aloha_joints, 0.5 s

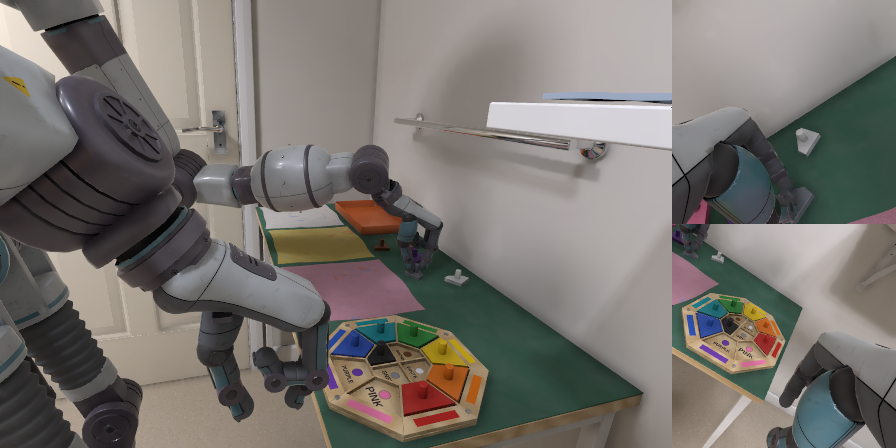R joints -31 82 -11 140 3 -52 81, 331 -342 861, -1 1 -100, 100 -1 -1, 14, tips 22 33 153, 23 82 155, 9 54 93. L joints 29 12 -28 89 1 -66 30, 725 81 774, 4 0 -100, -100 0 -4, 0, tips 21 -42 153, 25 -69 155, 9 -54 81. Torso joints 559. Base. Camera 302 -633 1128, 28 91 -31, 96 -29 3
[0.512, 0.211, -0.488, 1.549, 0.025, -1.155, 0.520, 0.00, 0.021, -0.042, 0.153, 0.025, -0.069, 0.155, 0.009, -0.054, 0.081, -0.534, 1.430, -0.193, 2.442, 0.058, -0.905, 1.413, 0.12, 0.022, 0.033, 0.153, 0.023, 0.082, 0.155, 0.009, 0.054, 0.093, 0.559, 0.000, 0.000, 0.000]

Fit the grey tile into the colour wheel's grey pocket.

[0.516, 0.213, -0.485, 1.568, 0.029, -1.176, 0.517, 0.00, 0.023, -0.052, 0.149, 0.026, -0.058, 0.152, 0.009, -0.055, 0.079, -0.534, 1.430, -0.193, 2.442, 0.058, -0.905, 1.413, 0.12, 0.022, 0.033, 0.153, 0.023, 0.082, 0.155, 0.009, 0.054, 0.093, 0.559, 0.000, 0.000, 0.000]
